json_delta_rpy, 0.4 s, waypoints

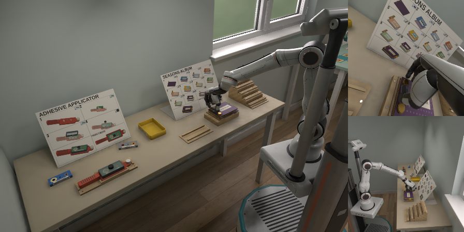R 532 316 59, -1 0 -100, 99 13 -1, 13, tips 24 42 155, 25 91 157, 9 62 105, -14 57 94, -31 56 85. Base. Camera -726 951 924, 80 -24 -54, -32 -95 -4

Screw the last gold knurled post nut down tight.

{"arm": {"position": {"x": -0.3, "y": 0.2, "z": -0.1}, "grip": 0.05, "thumb": {"thumb_x": 0.0, "thumb_y": 1.1, "thumb_z": 0.1}, "index": {"index_x": 1.2, "index_y": -8.9, "index_z": 0.2}, "middle": {"middle_x": 0.0, "middle_y": 0.2, "middle_z": -0.7}, "ring": {"ring_x": 0.0, "ring_y": 0.4, "ring_z": -0.4}, "little": {"little_x": 0.3, "little_y": 0.0, "little_z": 0.2}}, "base": {"forward": 0.0, "left": -0.2, "turn_left": 0.0}}
